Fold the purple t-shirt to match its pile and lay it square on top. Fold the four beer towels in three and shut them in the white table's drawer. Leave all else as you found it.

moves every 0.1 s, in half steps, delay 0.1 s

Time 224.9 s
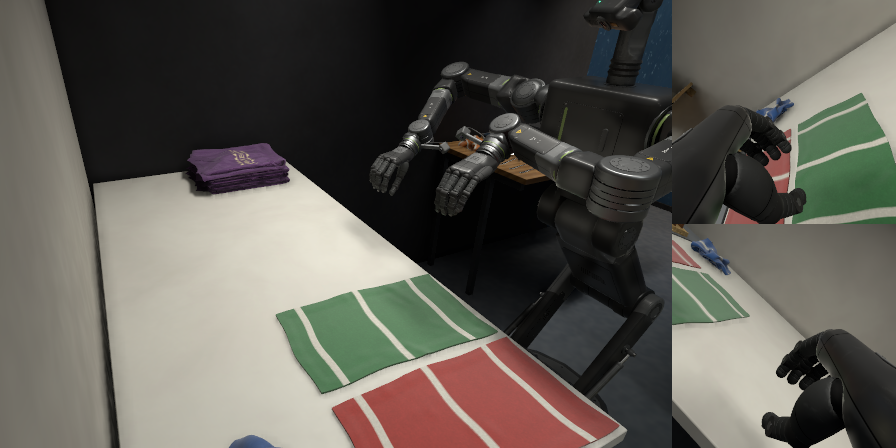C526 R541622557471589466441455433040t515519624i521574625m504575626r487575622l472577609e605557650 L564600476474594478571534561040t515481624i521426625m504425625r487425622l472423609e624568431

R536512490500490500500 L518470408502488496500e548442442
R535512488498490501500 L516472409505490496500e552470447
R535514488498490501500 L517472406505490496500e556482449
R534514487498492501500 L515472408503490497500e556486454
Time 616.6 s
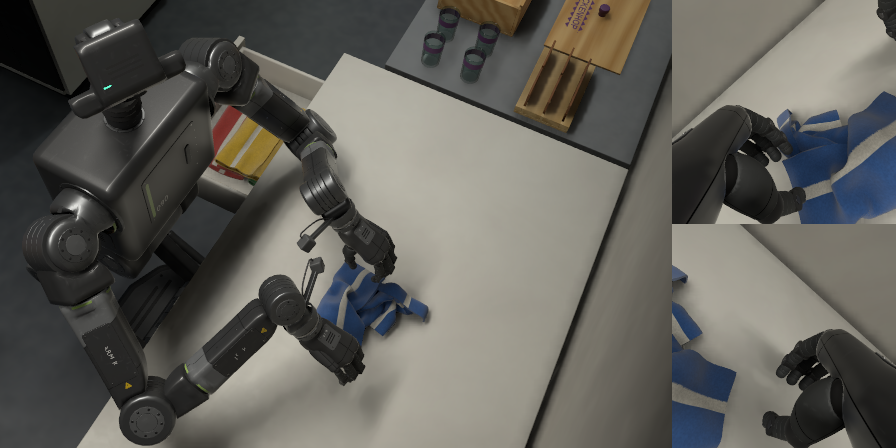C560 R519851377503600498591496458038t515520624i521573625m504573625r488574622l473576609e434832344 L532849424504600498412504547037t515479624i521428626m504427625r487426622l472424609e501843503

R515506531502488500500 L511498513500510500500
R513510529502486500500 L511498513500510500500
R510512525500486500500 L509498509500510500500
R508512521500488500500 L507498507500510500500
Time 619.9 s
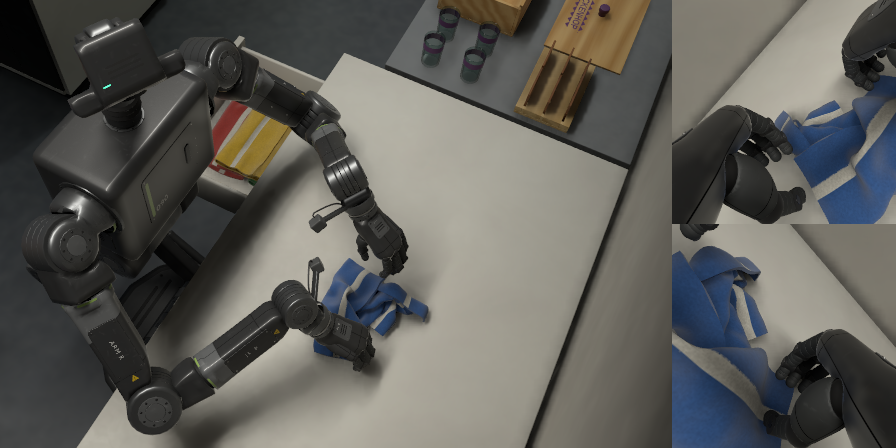C560 R524868388502600499598498480033t514522624i521570625m504569625r488569622l472571609e435836350 L537850428502600498425503566037t515479624i521428626m504427625r487426622l472424609e503839513

Ri500496500m500495500r500495500l500495500
Rt501504500i500496500m500495500r500495500l500495500
Rt500505500i500496500m500495500r500495500l500495500
Ri500496500m500495500r500495500l500495500
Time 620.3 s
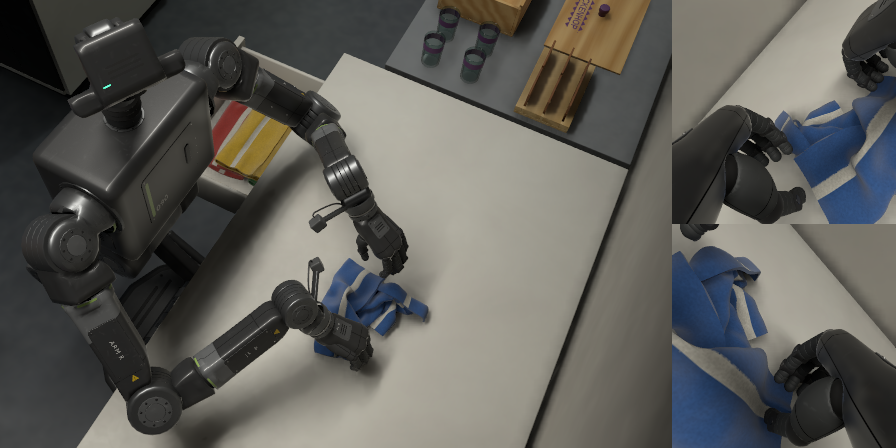C560 R524868389502600499598498480025t515524624i521566625m504564625r488563622l472565609e435836350 L537850428502600498425503566037t515479624i521428626m504427625r487426622l472424609e503839513

Rt500505500i500496500m500495500r500495500l500495500
Rt501505500i500496500m500495500r500495500l500495500
Rt501506500i500496500m500495500r500495500l500495500
Rt501506500i500496500m500495500r500494500l500495500
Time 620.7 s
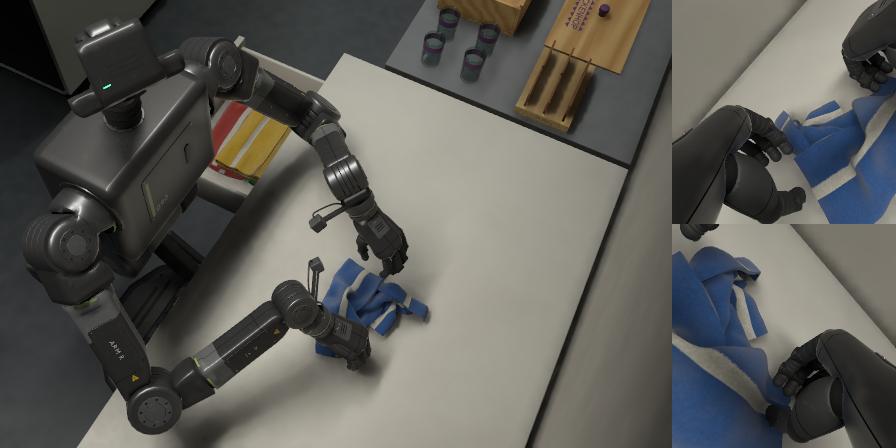C560 R524868389502600499598498480016t514528624i521561625m504558625r488557622l472559609e435836350 L537850428502600498425503566037t515479624i521428626m504427625r487426622l472424609e503839513

Rt500506500i500495500m500495500r500494500l500495500
Rt500506500i500495500m500495500r500494500l501495500
Rt500507500i500495500m500494500r500495499l501495500
Rt500504499i500495500m500494499
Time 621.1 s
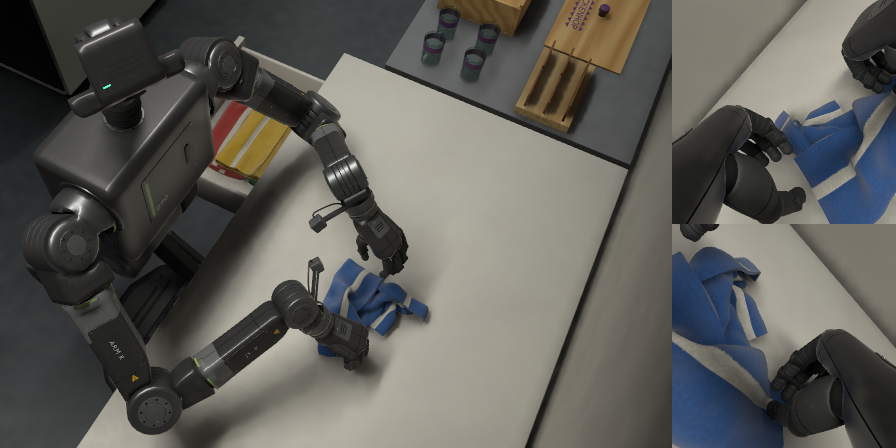C560 R524868389502600499598498480007t515533625i521556626m504553626r488550622l472552609e435836350 L537850428502600498425503566037t515479624i521428626m504427625r487426622l472424609e503839513

Rt500502499i500494500
R498504498i500493499
R498504498t500507499i500497499m500498499
R498506498t502520494i499492496m500494497
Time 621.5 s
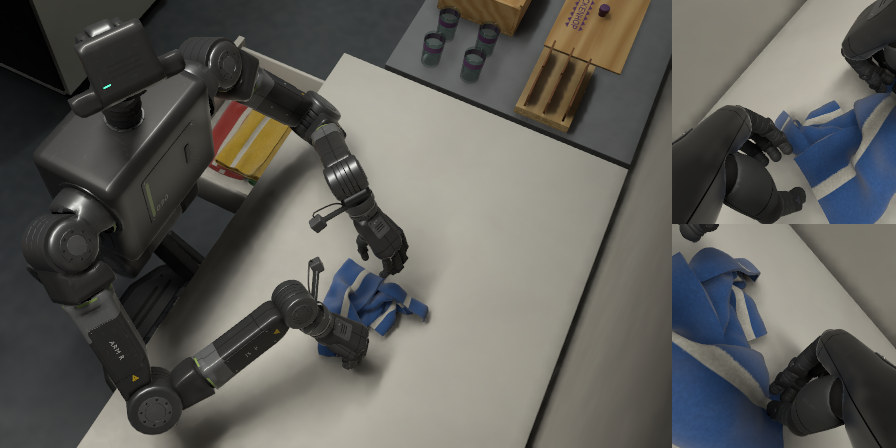C560 R524868389502600499598498480003t515532625i521551626m504550626r488547621l473549609e435836350 L538850428502600498425503566037t515479624i521428626m504427625r487426622l472424609e503839513

Rt504533487i499486493m501491495
Rt505539481i498481491m501488493
Ri497483491
Ri494485492
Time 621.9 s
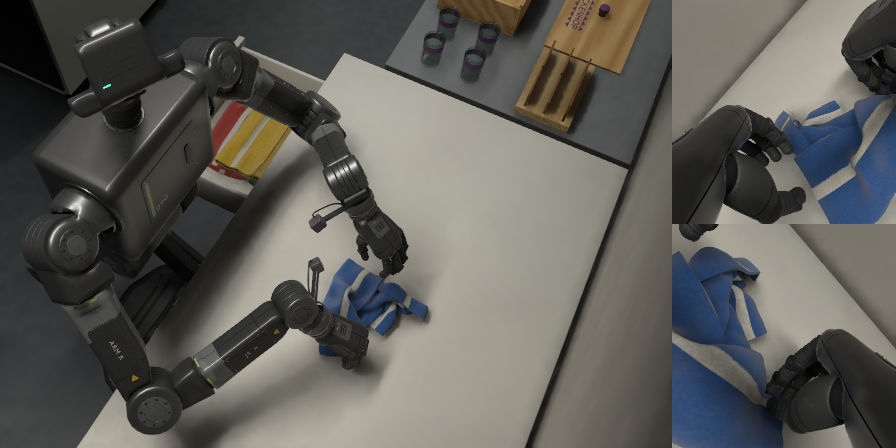C560 R524868388502600499598498480000t517535625i525549625m505550626r488547621l473549609e435836350 L537850428502600498425503566037t515479624i521428626m504427625r487426622l472424609e503839513

Ri497483492
R498504500
hold
Ri499482491
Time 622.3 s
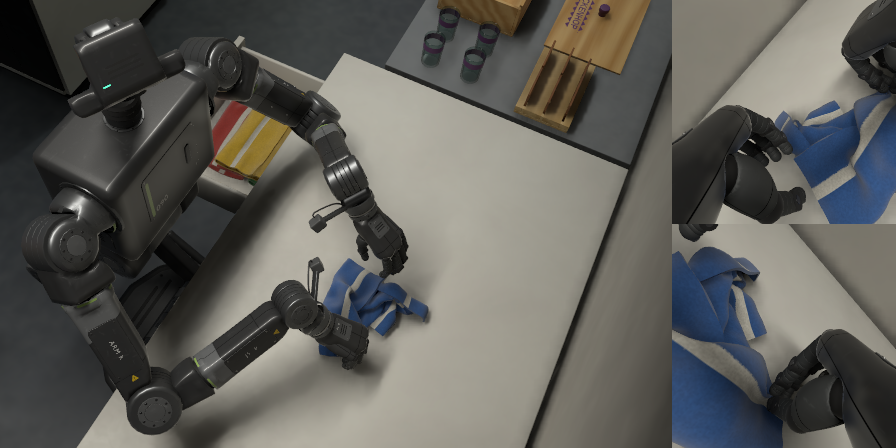C560 R524868388502600499598498480000t516536625i520550625m507550626r488547621l473549609e435836350 L537850428502600498425503566037t515479624i521428626m504427625r487426622l472424609e503839513

R498506500
hold
R498506500
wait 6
R498502498 L500498502
R498496496502500500500 L500498502500498502500
R495492494 L500496504500494502500
R495486492 L501494506500492500500
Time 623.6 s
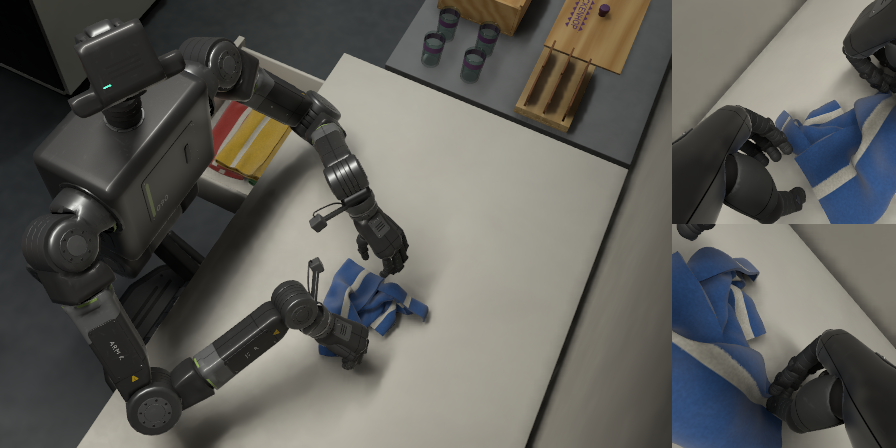C560 R524867388502600500598498480000t517536625i521550625m507550626r488547621l473549609e435836349 L538850428501600498425502566037t515479624i521428626m504427625r487426622l472424609e503839513

R495480488 L501494508500492498500
R495476486 L501494510502490500500
R494476480 L503494510500490500500
R494478476500498500500 L503492510500490500500
